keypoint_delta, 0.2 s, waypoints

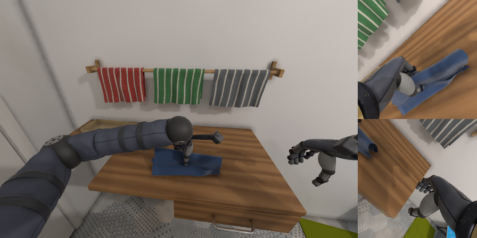R 374 321 277, 0 100 0, -9 0 100, 60, tips 15 9 124, 21 84 125, 4 84 126, -12 85 121, -28 87 109. L 30 379 387, 0 100 0, -15 0 -99, 12, tips 15 -22 125, 22 -49 125, 4 -48 126, -12 -51 121, -27 -60 109. Base. Head 5 28. Camera 1223, 0 47 88, 100 0 0

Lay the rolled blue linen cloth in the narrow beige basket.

R500500500499500504500500496t500500500i500500500m500500500r500500500l500499500 L498489502502500512499500489t501487498i499506497m500504497l500500500
